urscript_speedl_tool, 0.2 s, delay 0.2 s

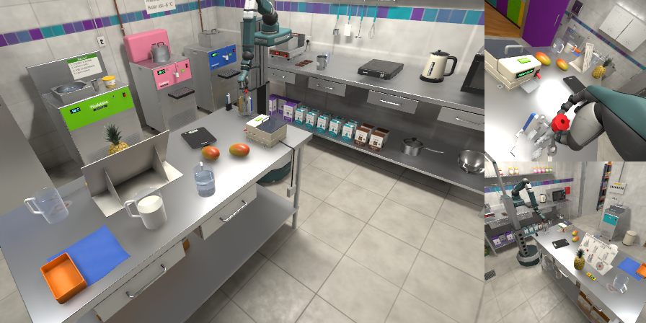R -21 737 1835, 12 99 -10, -61 0 -79, 13, tips 11 26 123, 25 63 125, 6 45 63. Base. Camera 1823, -3 59 81, 100 5 0

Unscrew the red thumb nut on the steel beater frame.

speedl(in_tool([0.005, -0.001, 0.000, 0.00, -0.34, -0.50]), a=5)
rq_move(255)
set_thumb([0.007, 0.008, -0.005])
set_index([-0.001, -0.006, -0.001])
set_middle([0.000, 0.000, 0.000])
set_base([0.000, 0.000, 0.00])
